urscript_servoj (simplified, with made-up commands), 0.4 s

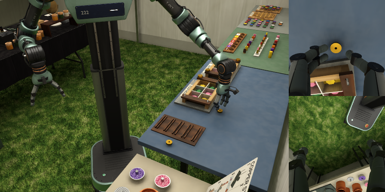R joints -28 33 132 29 -98 -91, 270 -309 192, 0 0 -100, -38 92 0, 126, tips 0 -75 146, 12 74 147, -12 74 147. L joints -4 44 63 48 -67 104, 339 578 48, -1 0 -100, 56 -83 0, 39, tips 0 29 146, 12 -27 147, -12 -27 147. Torso joints 931. Base. Camera 1405 -13 881, -83 13 -55, 18 98 -4
right: servoj([-0.4915, 0.5720, 2.2956, 0.5066, -1.7099, -1.5917])
right: rq_move(0)
right: set_thumb([0.000, -0.075, 0.146])
right: set_index([0.012, 0.074, 0.147])
right: set_middle([-0.012, 0.074, 0.147])
left: servoj([-0.0748, 0.7619, 1.0924, 0.8464, -1.1647, 1.8174])
left: rq_move(177)
left: set_thumb([0.000, 0.029, 0.146])
left: set_index([0.012, -0.027, 0.147])
left: set_middle([-0.012, -0.027, 0.147])
set_torso([0.931])
set_base([0.000, 0.000, 0.0000])

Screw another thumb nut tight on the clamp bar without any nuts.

left: servoj([-0.0512, 0.7389, 1.0439, 0.8298, -1.1463, 1.7898])
left: set_thumb([0.000, 0.029, 0.145])
